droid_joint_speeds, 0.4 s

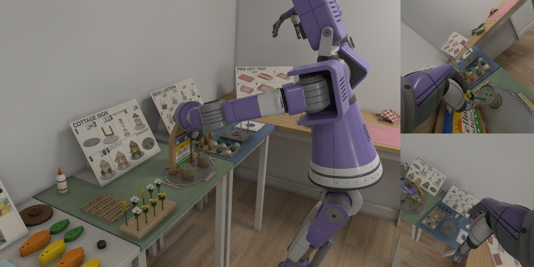R joints 136 82 -63 109 -82 113 -152, 301 -383 588, 0 0 -100, 100 0 0, 96, tips 15 -12 123, 21 106 124, 4 106 125, -13 107 122. L joints 85 24 -95 61 127 -41 -79, 553 7 136, 16 -17 -97, -3 98 -18, 28, tips 16 -25 125, 21 -68 126, 5 -68 125, -10 -40 66. Torso joints 520. Base. Camera -223 1258 799, 48 -79 -39, -86 -52 0

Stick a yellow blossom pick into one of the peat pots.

[0.00, 0.00, 0.00, 0.00, 0.00, 0.00, 0.00, 0.00, 0.000, 0.000, 0.000, 0.000, 0.000, 0.000, 0.000, 0.000, 0.000, 0.000, 0.000, 0.000, -0.04, -0.02, 0.01, -0.03, -0.01, 0.01, -0.03, 0.86, 0.000, 0.000, 0.000, 0.000, 0.000, 0.000, 0.000, 0.000, 0.000, 0.000, 0.000, 0.000, 0.000, 0.000, 0.000, 0.000]
